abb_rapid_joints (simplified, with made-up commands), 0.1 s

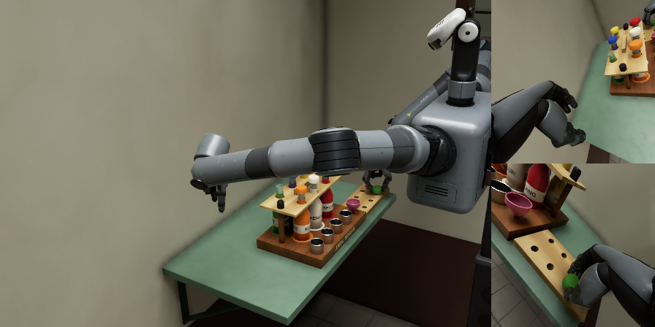R joints 74 104 -114 128 -151 20 -114, 384 -304 48, 1 -1 -100, 96 28 0, 25, tips 15 27 123, 25 68 125, 6 68 125, -13 41 61. L joints 104 101 -123 91 -36 46 117, 550 379 267, 0 0 -100, -72 69 0, 45, tips 17 -16 124, 26 -78 125, 6 -77 124, -13 -40 66. Torso joints 708. Base. Camera -300 1356 960, 56 -72 -41, -81 -59 -5
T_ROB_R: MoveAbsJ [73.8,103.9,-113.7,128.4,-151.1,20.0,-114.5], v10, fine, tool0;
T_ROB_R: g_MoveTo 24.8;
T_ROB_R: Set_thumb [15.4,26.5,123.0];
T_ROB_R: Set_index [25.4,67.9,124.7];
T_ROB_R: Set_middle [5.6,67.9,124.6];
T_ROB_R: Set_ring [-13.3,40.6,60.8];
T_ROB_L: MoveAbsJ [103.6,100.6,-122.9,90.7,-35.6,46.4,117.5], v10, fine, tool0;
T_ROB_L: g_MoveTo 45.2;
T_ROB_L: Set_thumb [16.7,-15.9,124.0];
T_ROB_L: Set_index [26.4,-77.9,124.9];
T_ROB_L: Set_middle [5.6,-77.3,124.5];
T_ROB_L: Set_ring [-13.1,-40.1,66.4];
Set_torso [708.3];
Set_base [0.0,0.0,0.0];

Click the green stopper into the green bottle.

T_ROB_R: MoveAbsJ [76.0,106.1,-114.9,128.5,-144.5,18.7,-121.2], v100, fine, tool0;
T_ROB_R: g_MoveTo 10.2;
T_ROB_R: Set_thumb [23.4,73.5,98.0];
T_ROB_R: Set_index [23.4,40.9,113.7];
T_ROB_R: Set_middle [5.6,41.9,111.6];
T_ROB_R: Set_ring [-13.3,41.5,57.8];
T_ROB_L: MoveAbsJ [103.6,100.5,-122.9,90.6,-35.6,46.4,117.5], v10, fine, tool0;
T_ROB_L: g_MoveTo 45.1;
T_ROB_L: Set_thumb [16.8,-16.0,124.0];
T_ROB_L: Set_index [26.4,-77.7,124.8];
T_ROB_L: Set_middle [5.6,-77.4,124.5];
T_ROB_L: Set_ring [-13.1,-40.1,66.5];
